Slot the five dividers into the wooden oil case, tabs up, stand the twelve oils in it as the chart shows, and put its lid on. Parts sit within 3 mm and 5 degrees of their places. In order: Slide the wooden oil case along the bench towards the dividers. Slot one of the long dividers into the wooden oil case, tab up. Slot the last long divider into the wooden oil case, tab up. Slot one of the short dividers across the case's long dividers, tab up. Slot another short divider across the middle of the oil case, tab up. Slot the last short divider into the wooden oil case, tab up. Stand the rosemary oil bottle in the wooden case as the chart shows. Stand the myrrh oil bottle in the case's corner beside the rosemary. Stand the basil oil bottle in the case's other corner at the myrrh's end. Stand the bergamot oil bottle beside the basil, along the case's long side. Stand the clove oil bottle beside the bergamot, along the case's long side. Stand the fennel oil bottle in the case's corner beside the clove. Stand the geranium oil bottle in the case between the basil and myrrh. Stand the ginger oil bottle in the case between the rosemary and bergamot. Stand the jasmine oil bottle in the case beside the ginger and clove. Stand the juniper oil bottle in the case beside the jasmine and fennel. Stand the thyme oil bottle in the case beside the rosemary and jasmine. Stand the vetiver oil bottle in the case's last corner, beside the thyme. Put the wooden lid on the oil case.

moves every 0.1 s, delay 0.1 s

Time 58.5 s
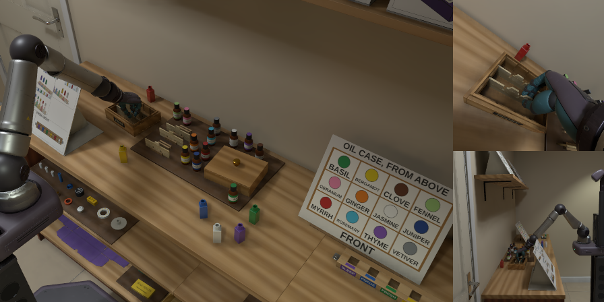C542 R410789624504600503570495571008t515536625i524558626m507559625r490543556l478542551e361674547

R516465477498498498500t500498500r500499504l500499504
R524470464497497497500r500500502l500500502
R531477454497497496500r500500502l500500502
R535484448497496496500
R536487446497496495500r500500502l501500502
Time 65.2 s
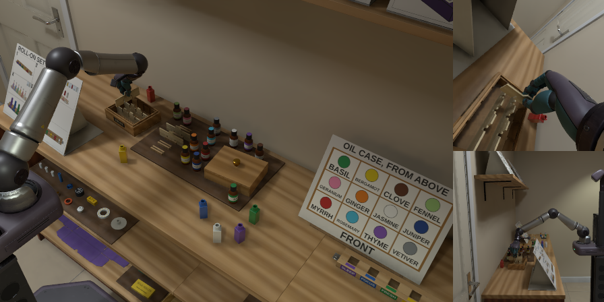C542 R405776641508598517426494567000t515540624i523554625m506555625r490542556l478542551e383686549

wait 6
R497500494500500502500
R494501490501500503500
R494502490501500503500
R496503492501500502500
R498506495
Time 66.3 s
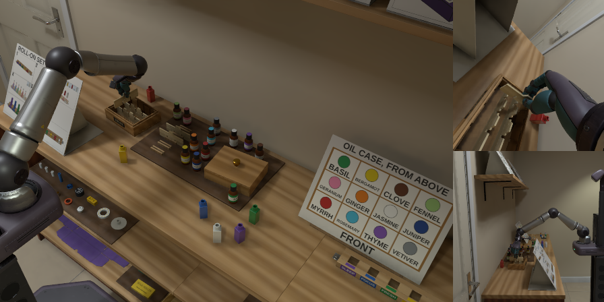C542 R403776638505598518426492567000t515540624i523554625m506555625r490542556l478542551e383685548

R499507497500500501500
R500508498
R500507498
hold
R500502499
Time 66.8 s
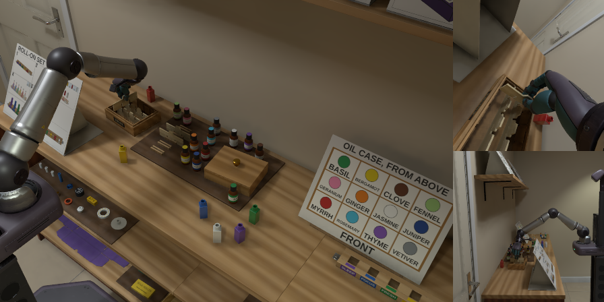C542 R403780638504598517426491567000t515540624i523554625m506555625r490542556l478542551e384686548

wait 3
R500499498
hold
R500501498
R500502498
R500503498
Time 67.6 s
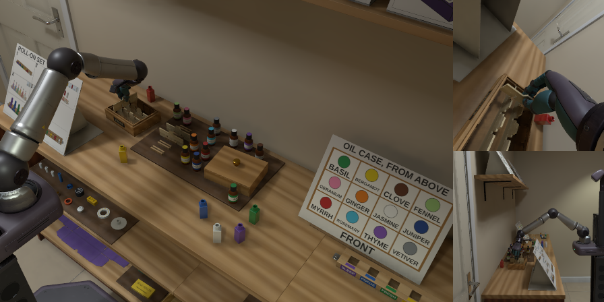C542 R403780638504598518426491567000t514540624i523554625m506555625r490542556l478542551e384686548

R500504498
hold
hold
R499501498
hold
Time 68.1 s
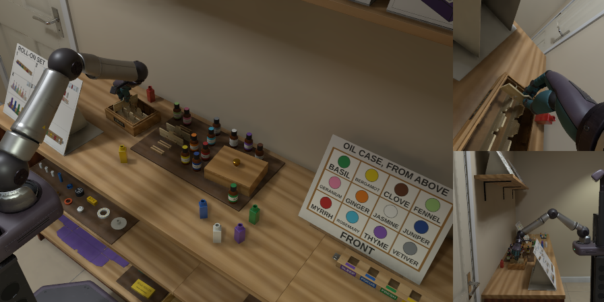C542 R403781638504598518426491567000t514540624i523554625m506555625r490542556l478542551e384687549

hold
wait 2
R500493498t503510497i499493497m500495498r499501500
R500486498
R500482498
R500483498
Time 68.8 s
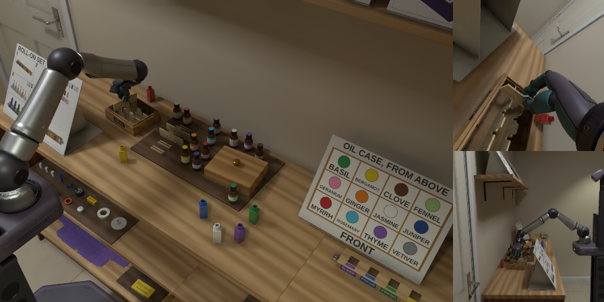C542 R403778638504598518426491567000t514539624i524553625m506555625r489543556l478542551e384685548

R500488498
hold
hold
hold
hold
R502499502502502498500
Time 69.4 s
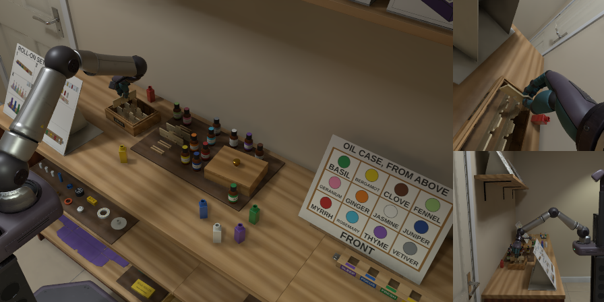C542 R403776638504598517426491567000t514539624i524553625m506555625r489543556l478542551e383684547

R504499505503503496500
R505500506504504494500
R505500505503503495500
R504500502502502496500
R502500500
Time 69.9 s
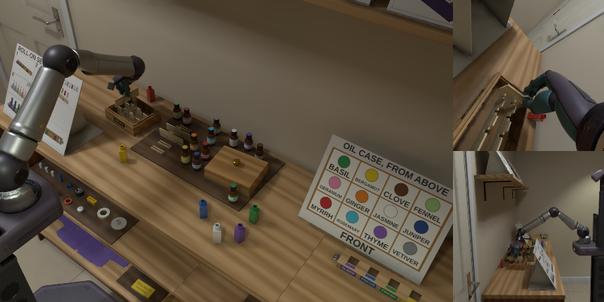C542 R405776640510597521429493570000t514539624i524553625m506555625r489543556l478542551e382683547

R501500499501501499500
hold
hold
hold
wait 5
R496500495
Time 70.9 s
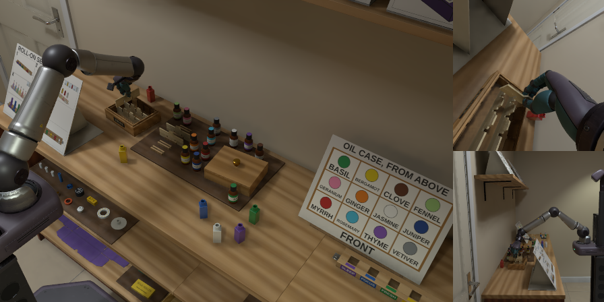C542 R405776640512597521429493570000t514539624i524553625m506555625r489543556l478542551e382683547

R493501492500499500500
R492502491t503511496
R495503493e504498497
R497505496e505501498
R499506497501500501500e506503500
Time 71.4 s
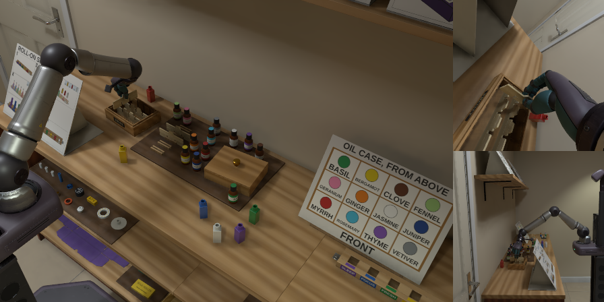C542 R403778638511597521429493570000t514540624i524553625m506555625r489543556l478542551e382681546

R500507498
R500508498
R500508498500500500500
R500507498
R500505498
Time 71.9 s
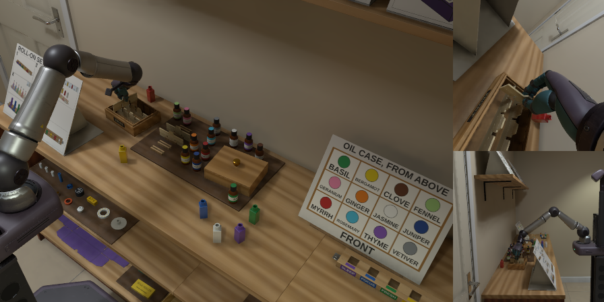C542 R403781638511597522429492570000t514540624i524553625m506555625r489543556l478542551e383683547

hold
R499502498
hold
hold
hold
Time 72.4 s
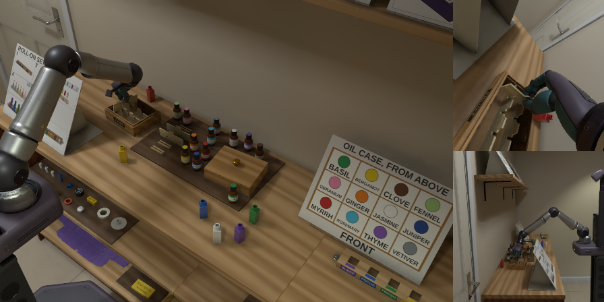C542 R403782638511597522429492570000t514539624i524553625m506555625r489543556l478542551e383683547

hold
R500492498
R500485498
R500480498
R500482498
R500487498
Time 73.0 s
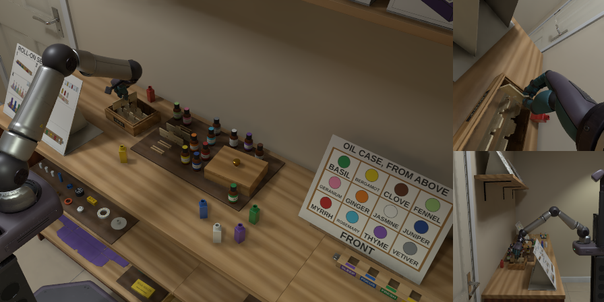C542 R403777638511597522428493570000t515539624i524553625m506555625r489543556l478542551e382681546

hold
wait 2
R500499499
hold
R502500500501500499500
R504501503502500498500
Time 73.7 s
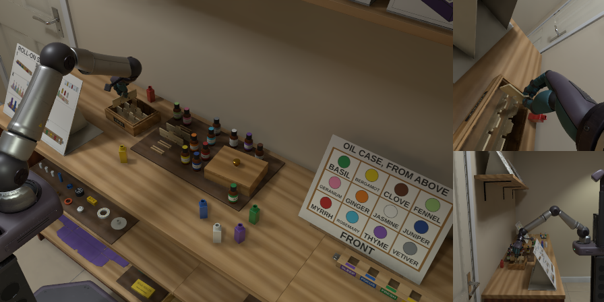C542 R403776638511597522428493569000t515539624i524553625m506555625r489543556l478542551e381680545

R506501505504500498500
R506501505504500498500
R505501503503500498500
hold
R502500500
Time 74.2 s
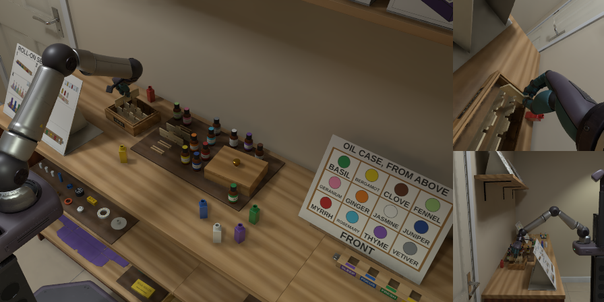C542 R405776640514596525428492569000t515539624i524553625m506555625r489543556l478542551e382681546

hold
Rt504511496i499494498m500494497
hold
hold
hold
hold
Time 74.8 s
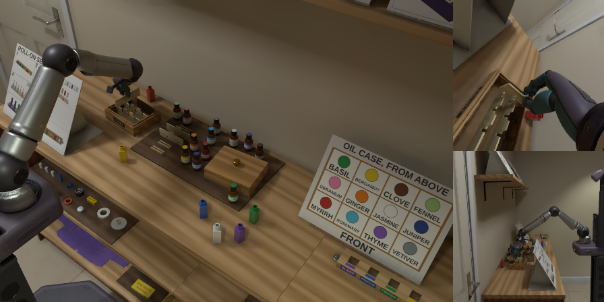C542 R405776640514596526428492569000t516539624i524554625m507554625r489543556l478542551e382681546

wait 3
R496500495500499501500
R493501492499498501500
R493502491499497501500
R495503493
R497504495
R499506497
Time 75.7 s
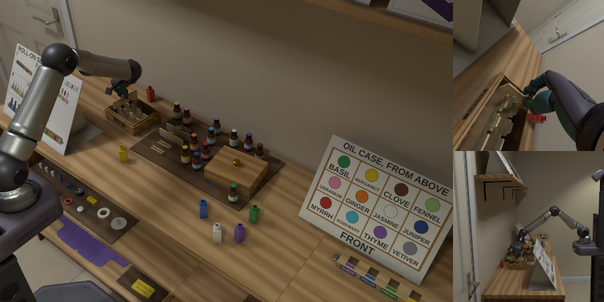C542 R403778638512596525426492567000t516539624i524554625m507554625r489543556l478542551e382681545

R500507498
R500508499
R500507499
R500507499
R500505498
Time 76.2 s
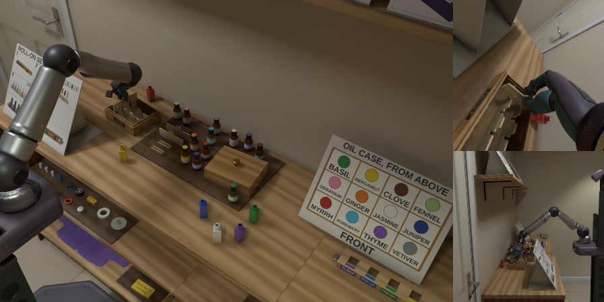C542 R403781638512596525426492567000t516539624i524554625m507554625r489543556l478542551e383682546

hold
R500501498
hold
hold
hold
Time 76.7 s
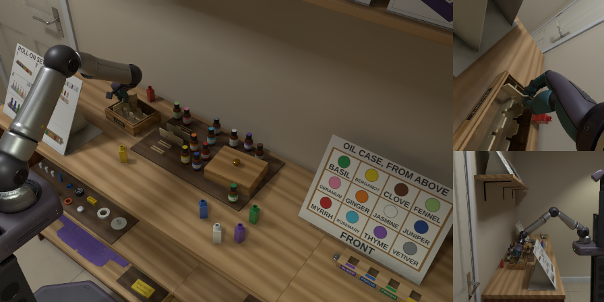C542 R403782638512596525426492567000t516539624i524554625m507554625r489543556l478542551e383683546

hold
R501499498500501500500
R501500498500502500500
R501500497t502511497i498493498
R501500498500502500500
R501499498
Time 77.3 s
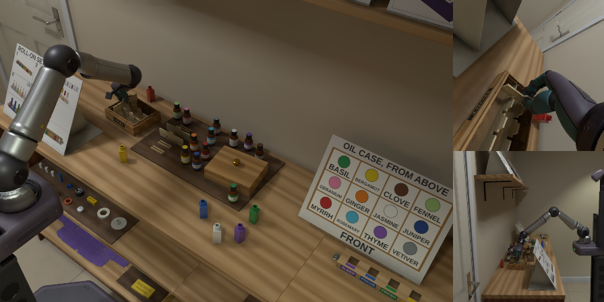C542 R403782638513596525428492568000t515539624i524553626m507554625r489543556l478542551e383682546

hold
R500499499500499500500
R500500500500498500500
hold
R500501500
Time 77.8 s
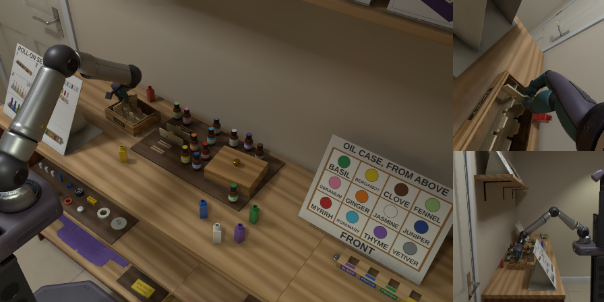C542 R403782638513596525427492568000t516539625i524553626m507554625r489543556l478542551e383683546

hold
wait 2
Rm499496498
hold
Rt501512495
hold
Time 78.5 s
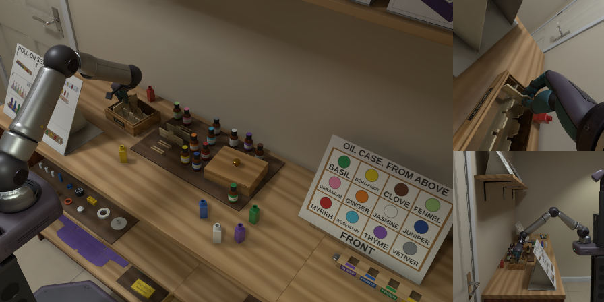C542 R403782638513596525427492568000t516539624i524553626m506554625r489543556l478542551e383683547

hold
R501498498500501500500
R501496497500502500500
R501496497500503500500
R501497497500503500500e502497497
hold
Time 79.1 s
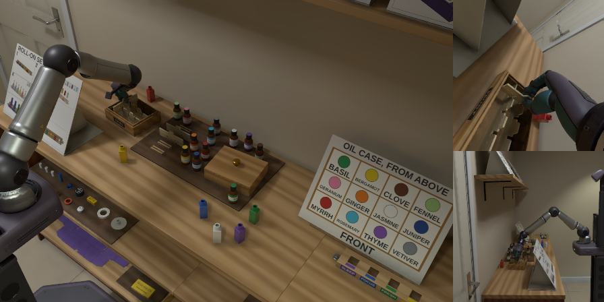C542 R403782638513596524428492569000t516539624i524553626m506554625r489543556l478542551e383682546

R500499498
R500500499500499500500
R499501500500497500500
R499501500
R500501500
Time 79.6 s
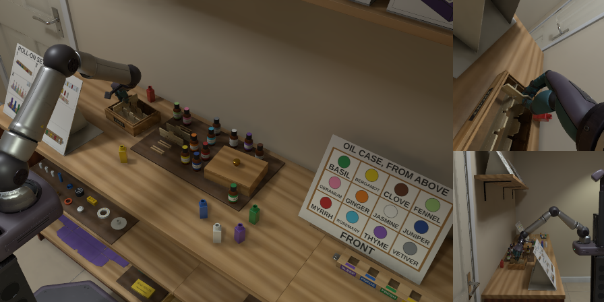C542 R403782638513596524428493569000t516539624i524553626m506554625r489543556l478542551e384682546

hold
R500500499500499500500t500511496i498493497
hold
hold
hold
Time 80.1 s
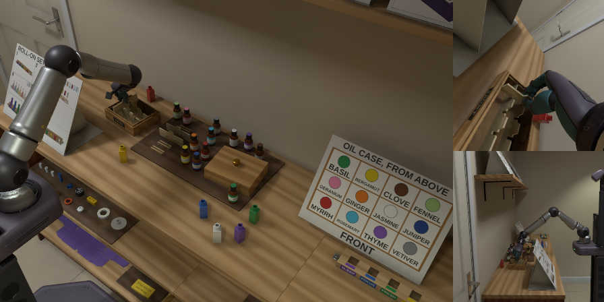C542 R403782638513596524427493568000t515539624i524553626m506554625r489543556l478542551e384683546

R500498499501499500500
R499497499501497500500
hold
R499497499500497500500
R499498499
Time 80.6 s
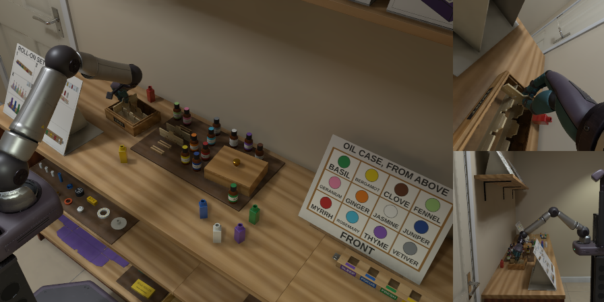C542 R402782638512596525425492566000t515539624i524553625m506554625r489543556l478542551e384683546

hold
R500500498500501501500
R501501498500503501500
R502501498
hold
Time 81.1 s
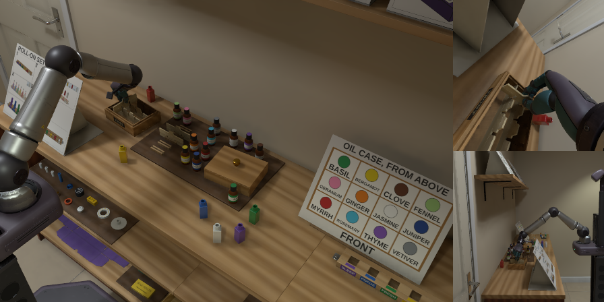C542 R402782638512596525426492567000t515539624i524553625m506554625r489543556l478542551e384683546

hold
hold
hold
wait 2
R500492499
R500484499
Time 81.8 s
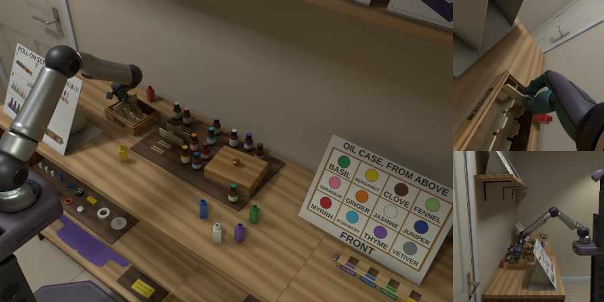C542 R403782638512596525426492567000t515539624i524553625m506554625r489543556l478542551e384683546

R500480498
R500481498
hold
R500493499
hold
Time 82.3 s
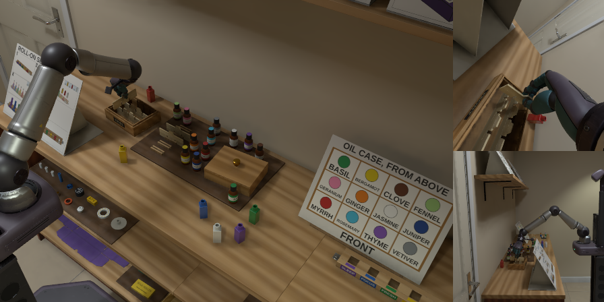C542 R402776638512596525426492567000t515539624i524553625m506554625r489543556l478542551e382680545

hold
hold
R504499502499501501500
R507499505498502503500
R508499506498502504500
R508499505498502504500
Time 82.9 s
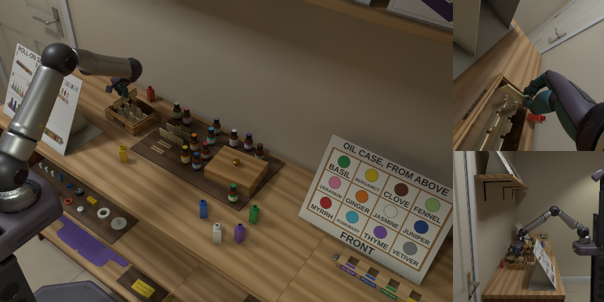C542 R404776639510597523427492568000t515539624i524553625m506554625r489543556l478542551e383682546

R505500503
hold
R501500500
hold
hold
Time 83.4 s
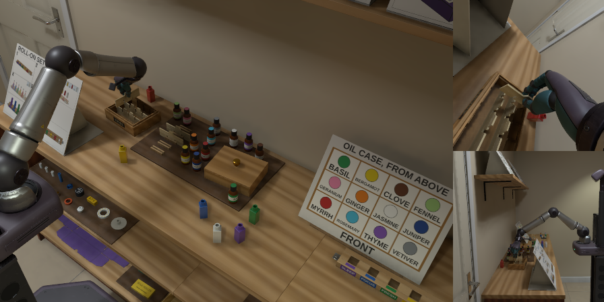C542 R405776640508597522428490569000t515539624i524553625m506554625r489543556l478542551e384684547

hold
R500499498
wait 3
R497500495
R493501491
R492502490
R494503492
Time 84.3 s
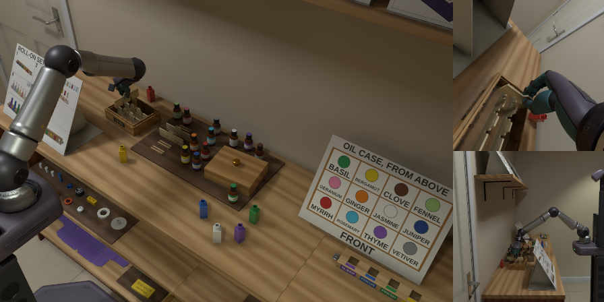C542 R403777639508597522428490569000t515539624i524553625m506554625r489543556l478542551e383682546

R497505495
R499507497
R500508498
R501508498
R501507499
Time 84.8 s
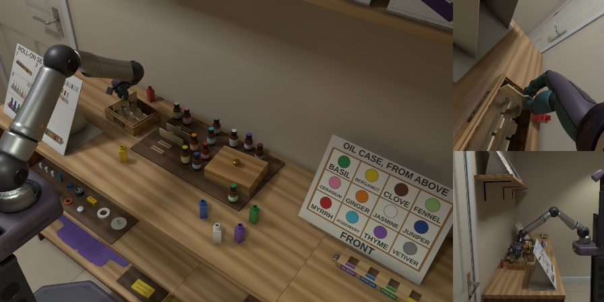C542 R403780638508597522428490569000t515539624i524553625m506554625r489543556l478542551e383683547

R500507499
R500505499
hold
hold
hold
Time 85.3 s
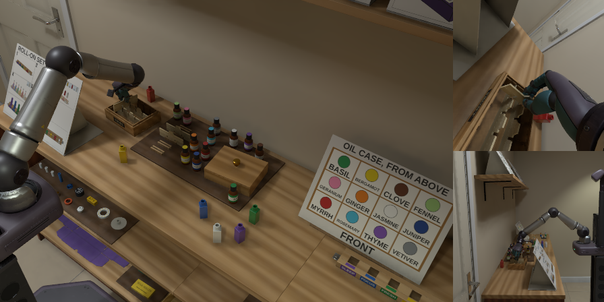C542 R403782638508597522429490569000t514539624i524553625m506554625r489543556l478542551e384684547

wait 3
R499492498
R499485498
R499480498
R501481498e500493494
R501487498t503511497i498493497m500496499e502496496
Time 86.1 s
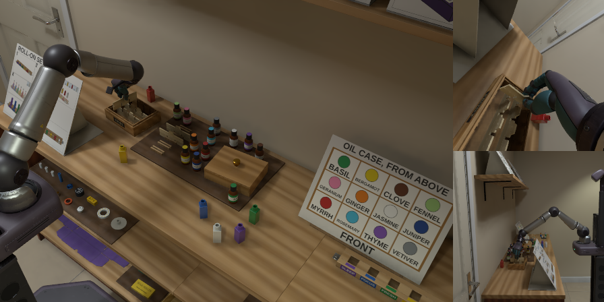C542 R403777638508597522428490569000t514539624i524553625m506555625r489543556l478542551e383682546

Re502499498
R500496499
hold
hold
hold
R503499504498498500500
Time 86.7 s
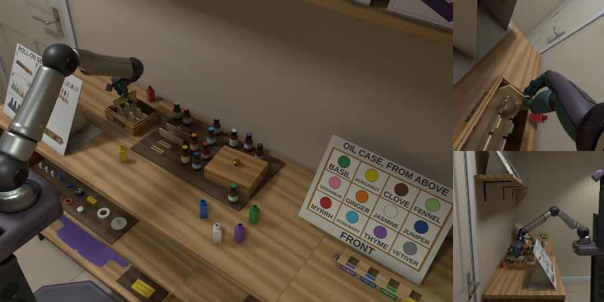C542 R403775638508597522428490569000t514539624i523553625m507555626r489543556l478542551e383681545

R506500508496496500500
R507503509495496500500
R505507506496497500500
R503510502
R501511500
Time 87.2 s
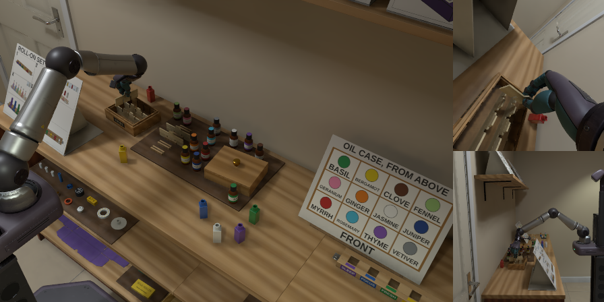C542 R405777641507598517426494567000t514539624i523553625m507555626r489543556l478542551e383687549

R501511499
R500510499
Rt503511496m499495497
hold
R500496498
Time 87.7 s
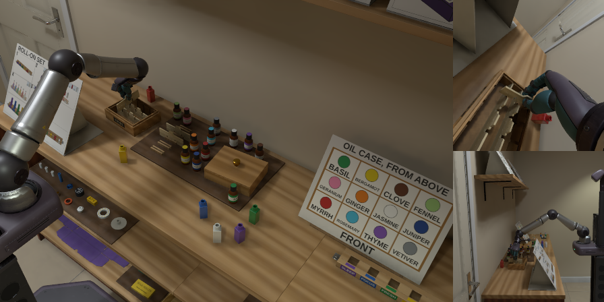C542 R405781641507598517425494566000t515539624i523553625m506555625r489543556l478542551e384689550

R500491498
R501488498
R500488498
R500491499
R500494499
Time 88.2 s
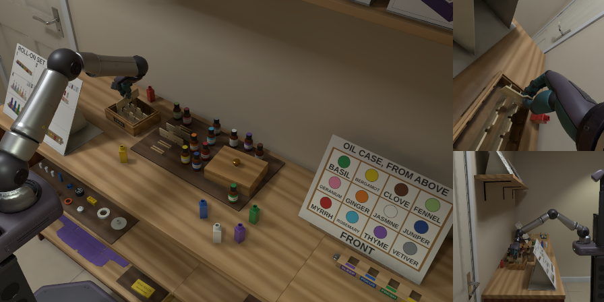C542 R405778641507598517425494566000t515539624i523553625m506555625r489543556l478542551e383687549

hold
hold
hold
R501498498499502502500
R501497498498505504500
R502497498497506505500
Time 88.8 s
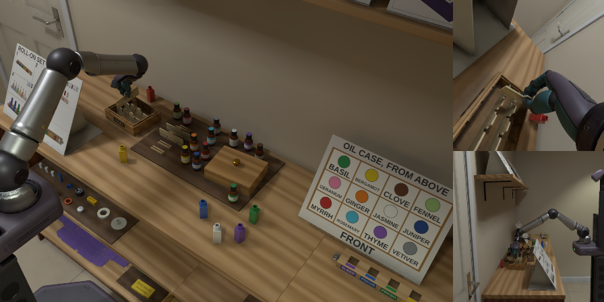C542 R405777641506598516426494567000t515539624i523553625m506555625r489543556l478542551e383687549

R501497499498505504500
R501498499
R500499499499502501500
R500500498
hold
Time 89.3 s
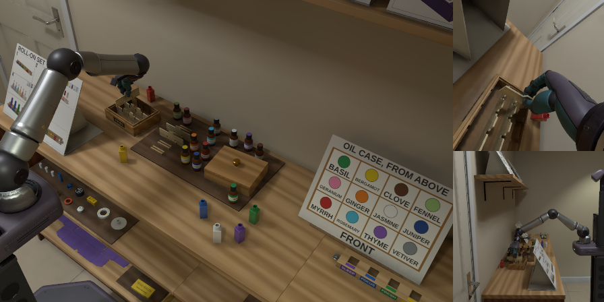C542 R405776641503599513430492571000t515539624i523553625m506555625r489543556l478542551e383687550

hold
hold
Ri499494498
hold
hold
hold
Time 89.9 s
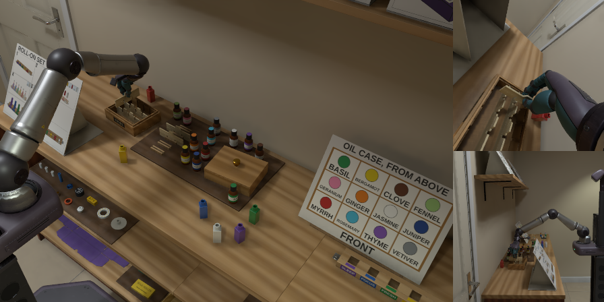C542 R405776640503599513431493572000t515539624i524553625m506555625r489543556l478542551e383687550

hold
R497500495
R494501492501499501500
R493502491
R495503493
R498504496
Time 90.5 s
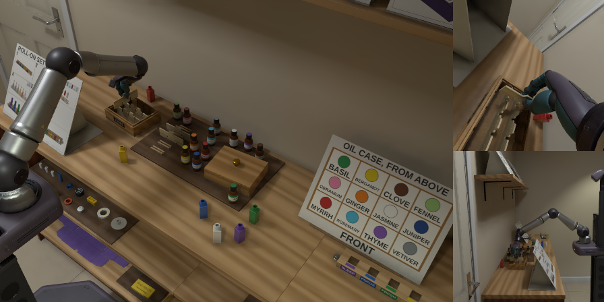C542 R403777639502599514430492571000t515539624i524553625m506555625r489543556l478542551e383686549

R499506497
R500507498
R500507498
R500507499
R500507498
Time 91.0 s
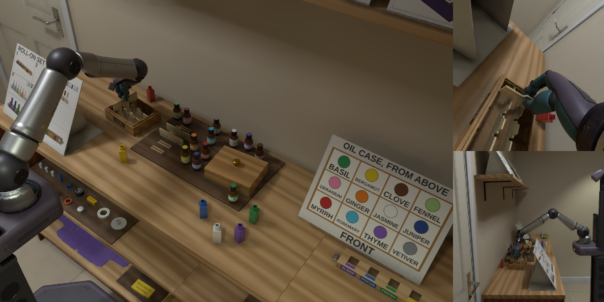C542 R403780638502599514430491571000t515539624i524553625m506555625r489543556l478542551e383687549

R500506499
hold
hold
hold
hold
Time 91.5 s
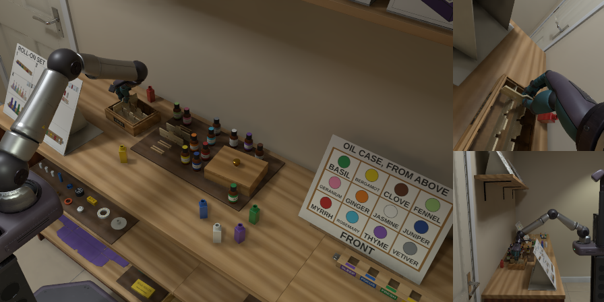C542 R403782638502599514430491571000t515539624i524553625m506555625r489543556l478542551e384688550

hold
hold
R501500498500501500500
R501500497500502500500
R502500497500503500500
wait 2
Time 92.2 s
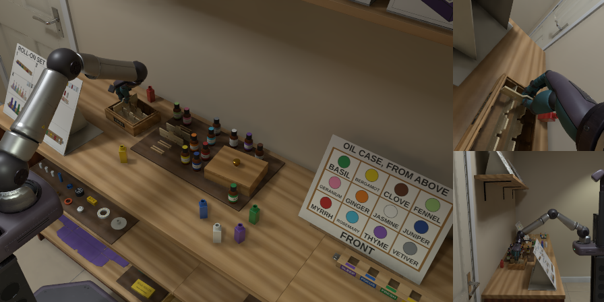C542 R403782638502599514432492573000t515539624i524553625m506555625r489543556l478542551e383687549

hold
R500500499500499500500
R499500500500498500500
hold
hold
